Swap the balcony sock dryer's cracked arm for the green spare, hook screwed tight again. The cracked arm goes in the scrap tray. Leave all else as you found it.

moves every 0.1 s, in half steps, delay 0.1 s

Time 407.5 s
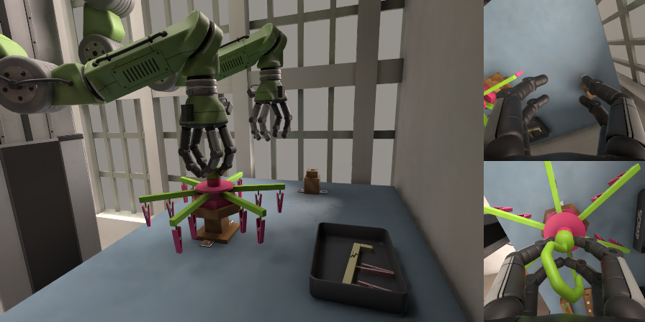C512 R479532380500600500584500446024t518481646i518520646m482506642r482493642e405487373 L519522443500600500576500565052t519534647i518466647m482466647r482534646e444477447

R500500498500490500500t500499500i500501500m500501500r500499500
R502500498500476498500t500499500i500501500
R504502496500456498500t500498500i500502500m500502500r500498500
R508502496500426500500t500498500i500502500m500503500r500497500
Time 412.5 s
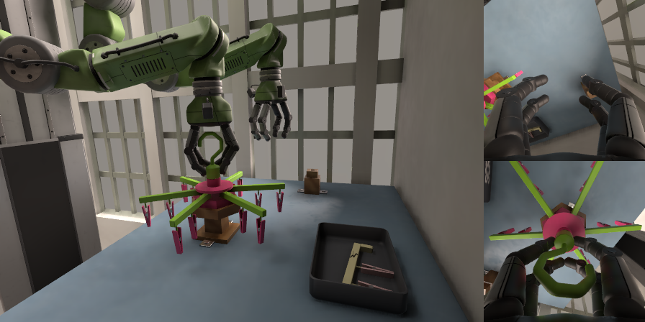C512 R482532388499600500400499499023t518481646i518520646m482507642r482493642e406479376 L519522443500600500576500565052t519534647i518466647m482466647r482534646e444477447

R514502490500616498500
R510500488500616500500
R508500486500616500500
R506502484500616500500
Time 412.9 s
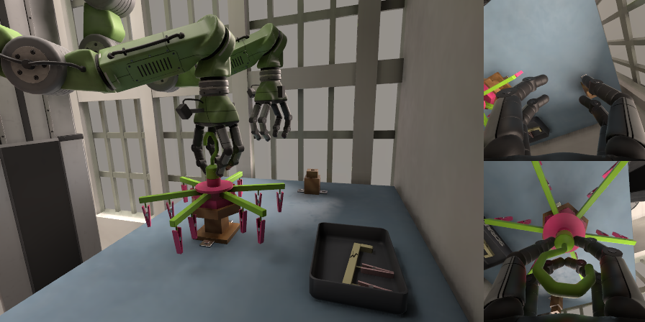C512 R485532386500600500432500573023t518481647i518520646m482507642r482493642e409479376 L519522443500600500576500565052t519534647i518466647m482466647r482534646e444477447

R502502482500616500500
R498500482500616500500
R494500482500616498500
R490500482500616500500
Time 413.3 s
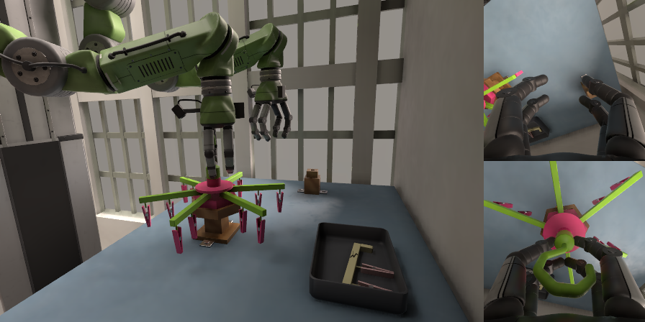C512 R486532383500600500507500600023t518481646i518520646m482507642r482493642e410480374 L519522443500600500576500565052t519534647i518466647m482466647r482534646e444477447

R488500484500614500500
R486502486500616500500
R484502490500616500500
R482500492500616500500
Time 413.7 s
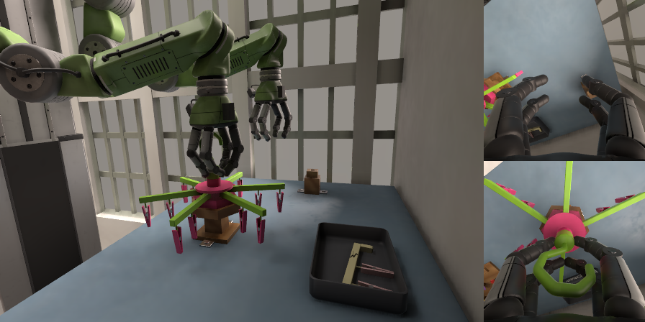C512 R485532380500600500578500562023t518481646i518520647m482507642r482493642e409483373 L519522443500600500576500565052t519534647i518466647m482466647r482534646e444477447

R480500496500614500500
R480500500500614500500i499483494
R480500504500616500500
R484500504500592500500
